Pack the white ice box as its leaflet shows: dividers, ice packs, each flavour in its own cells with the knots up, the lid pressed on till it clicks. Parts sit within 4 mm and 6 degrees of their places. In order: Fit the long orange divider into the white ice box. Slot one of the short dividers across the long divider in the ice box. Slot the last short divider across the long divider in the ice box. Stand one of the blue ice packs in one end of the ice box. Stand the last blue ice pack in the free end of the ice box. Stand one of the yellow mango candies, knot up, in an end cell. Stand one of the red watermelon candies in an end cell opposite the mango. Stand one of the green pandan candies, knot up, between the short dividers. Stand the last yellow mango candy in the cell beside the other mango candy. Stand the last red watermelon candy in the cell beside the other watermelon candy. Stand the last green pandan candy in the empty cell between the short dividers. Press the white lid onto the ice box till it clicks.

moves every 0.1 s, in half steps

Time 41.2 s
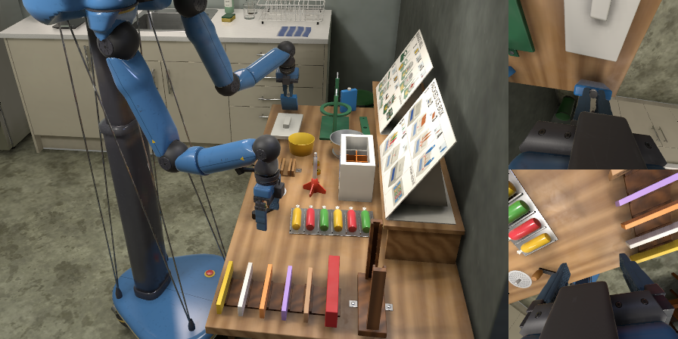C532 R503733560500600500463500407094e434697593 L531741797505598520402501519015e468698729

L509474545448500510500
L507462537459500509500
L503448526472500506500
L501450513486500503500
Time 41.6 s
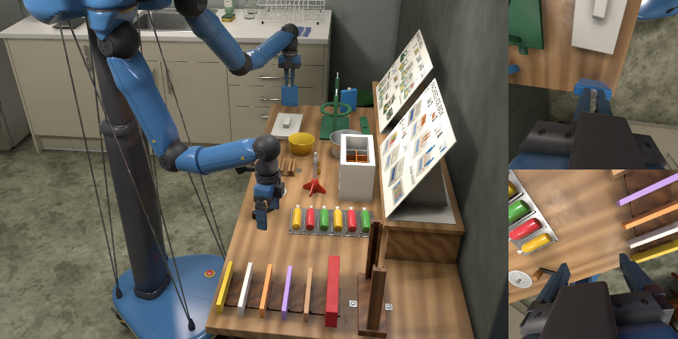C532 R503733560500600500463500407094e434697593 L533732804499600492402500519015e480685749

L499462503496500500500
L499478498
L500492500500500500500
hold
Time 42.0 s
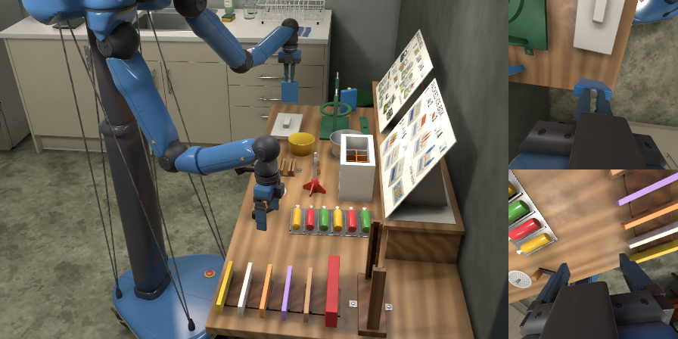C532 R503733559500600500463500407094e434697593 L533728804499600491402500519015e481683751

hold
hold
hold
L511490496500498500500
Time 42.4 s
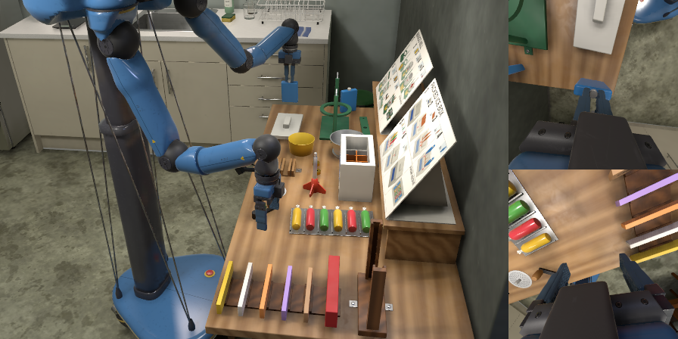C532 R503733560500600500463500407094e434697593 L533728804499600491402500519015e481683751

L528478494500494500500
L554462491500488500500
L575448486497482499500
L590432485497480499500
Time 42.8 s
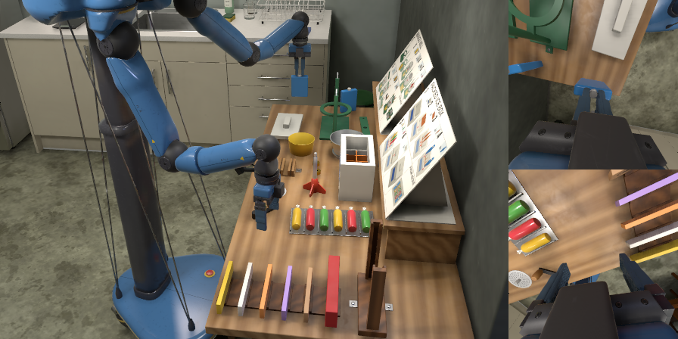C532 R503733560500600500463500407094e434697593 L546719802500599489400501508015e488677753

L597422481499478498500
L598416478503478496500
L594416476503478494500
L592418472505478493500
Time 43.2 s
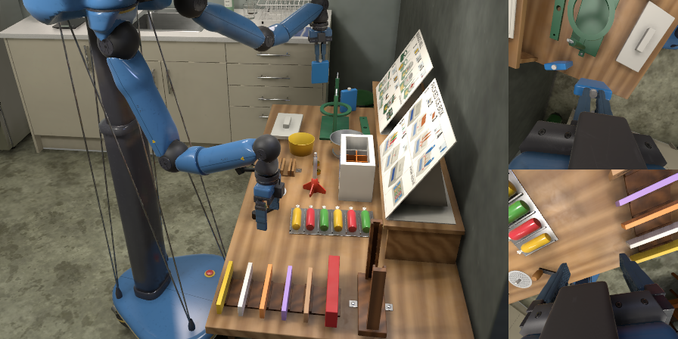C532 R503733560500600500463500407094e434697593 L568701797504600491400503491015e502663755

L589424467509480491500
L582444446504486491500
L572468419494496494500
L557488396487504498500
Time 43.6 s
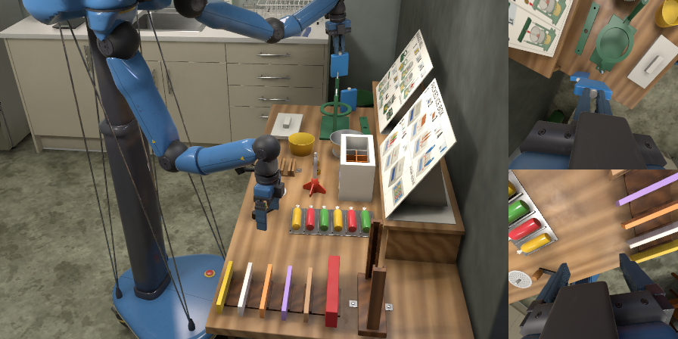C532 R503733560500600500463500407094e434697593 L585691783509599492402508484015e512654750

L546498381484510500500
L535504373481512503500
L528504368480514504500
L520508370485512506500
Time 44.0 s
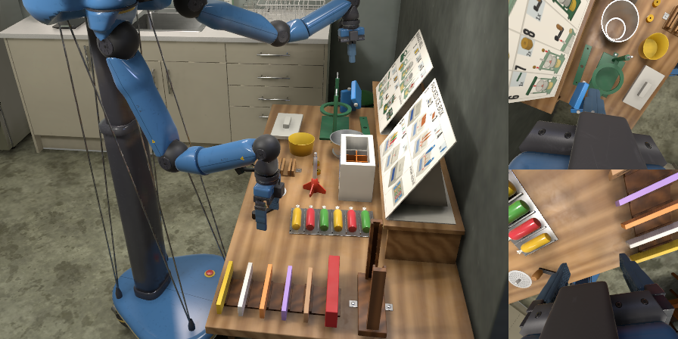C532 R503733560500600500463500407094e434697593 L593692755505598478400504492000e518654740

L515508403489508506500
L506504458
hold
hold
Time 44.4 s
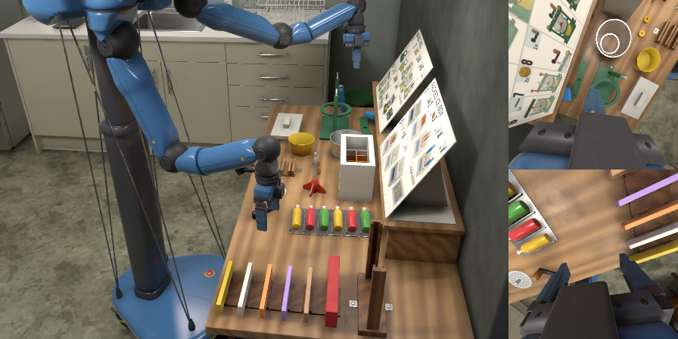C532 R503733559500600500463500407094e434697593 L595693745503597475400501495000e519654734

L499498503
hold
hold
L499500498
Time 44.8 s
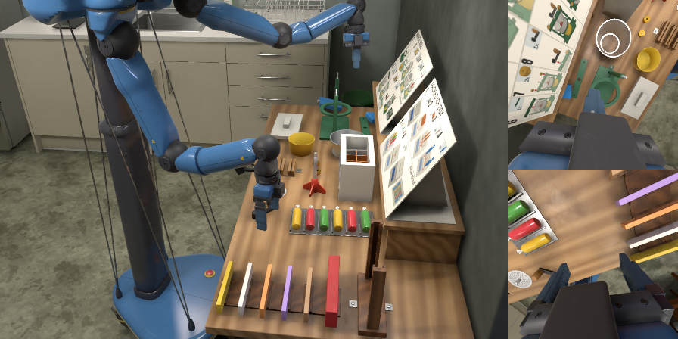C532 R503733560500600500463500407094e434697593 L595693745503597475400502495000e520654734

hold
hold
hold
hold
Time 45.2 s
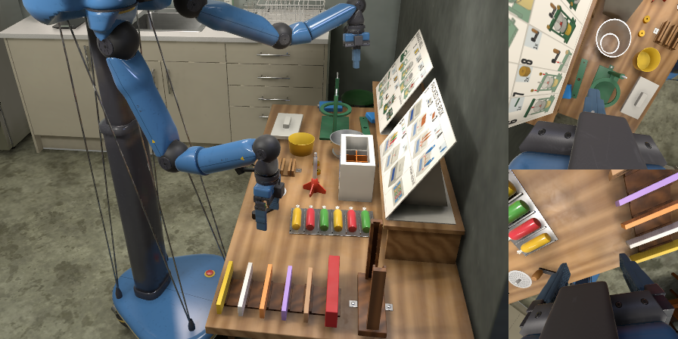C532 R503733560500600500463500407094e434697593 L595693745503597475400502495000e519654734

hold
B499502499
B497506497
B495511494
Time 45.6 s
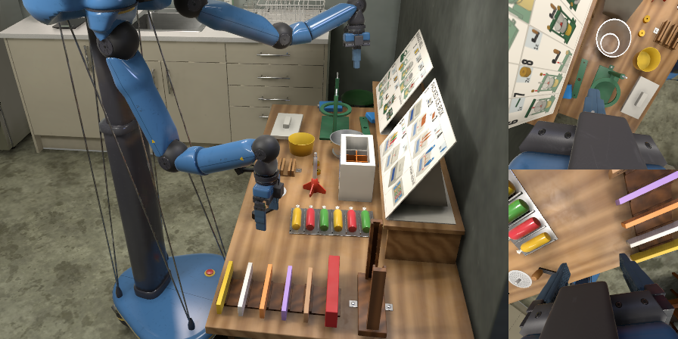C532 R502733560500600500463500407094e433697594 L595693745503597475400501495000e520654735

B493516492
B490521490
B488525488
B487528486
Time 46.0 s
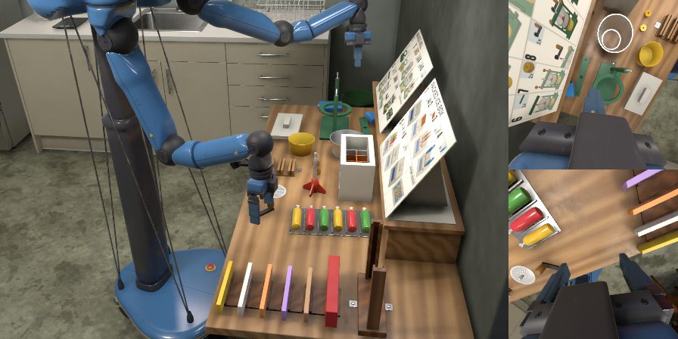C532 R498733568500600500460500408094e431697603 L597693750502597475400502499000e521654741

B486532484
B484535483
B483538481
B482541480
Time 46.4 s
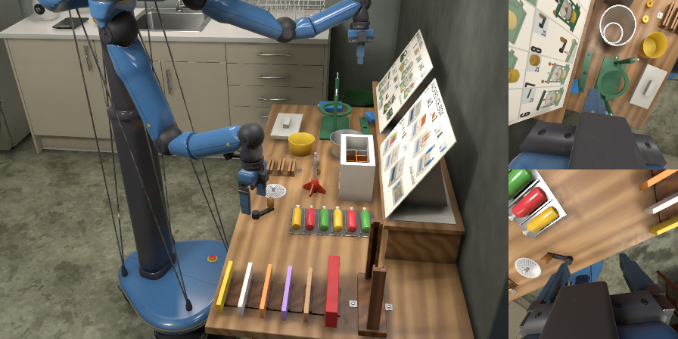C532 R491733581500600500455500411094e427697618 L601693757500597475400502504000e524654752

B481543479
B479544478
B479545477
B479546477
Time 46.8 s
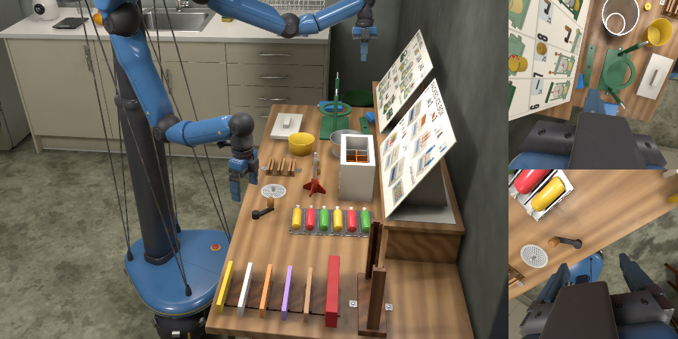C532 R484733597500600500449500414094e422697639 L606693765499597475401502511000e529654765

B480546477
B480546477
B480545478
B480543479
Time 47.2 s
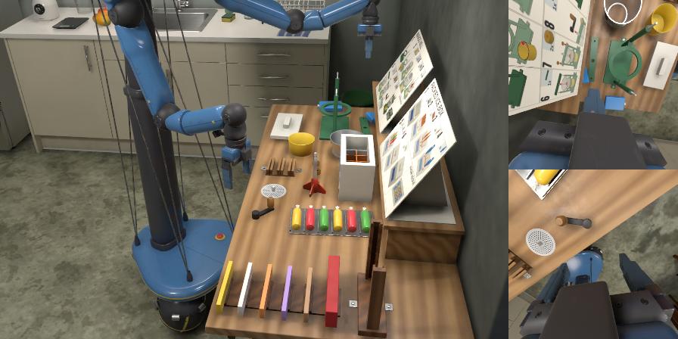C532 R479733614500600500443500418094e420697660 L612693773497597475402501518000e535654778

B481541479
B482539480
B484537482
B485534484
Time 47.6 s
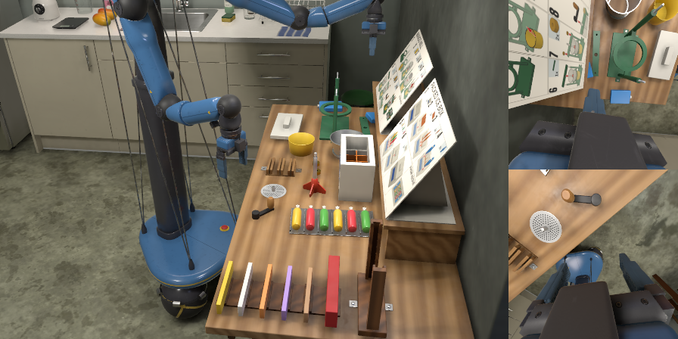C532 R475733629500600500438500422094e419697678 L617693780496597475403502524000e541654790

B486530485
B488526487
B490522489
B492517491
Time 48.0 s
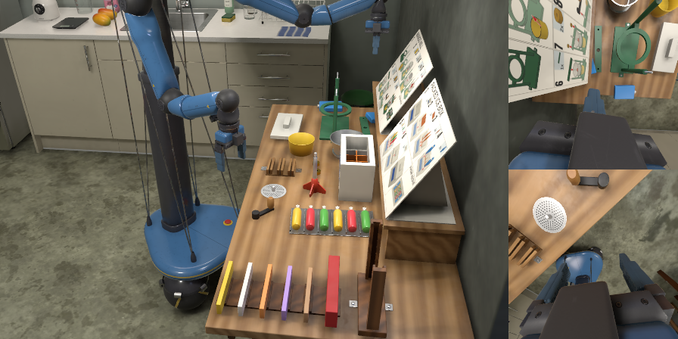C532 R473733638500600500435500424094e419697691 L621693784494597475404501527000e546654797

B494512493
B496508496
hold
hold
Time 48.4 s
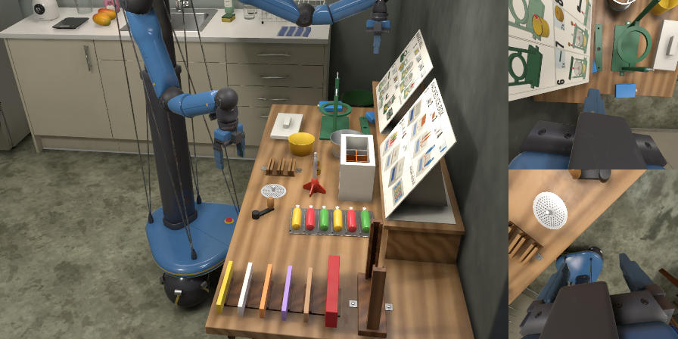C532 R473733641500600500434500425094e419697695 L622693785494597476404502528000e547654799

hold
hold
hold
hold
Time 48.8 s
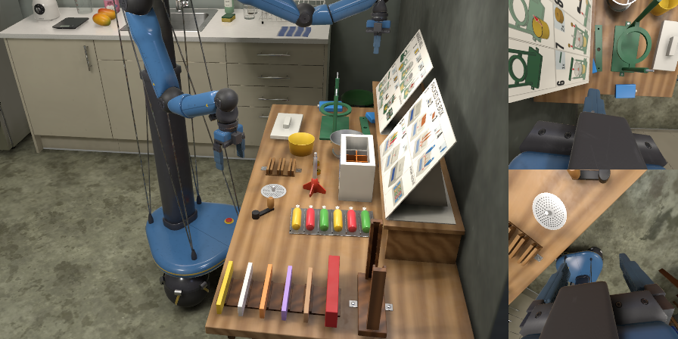C532 R472733640500600500434500425094e419697695 L622693784494597476404502528000e547654799

L496510505499492498510
L489526508501482497527
L475548513501466493500
L465566519499450489540
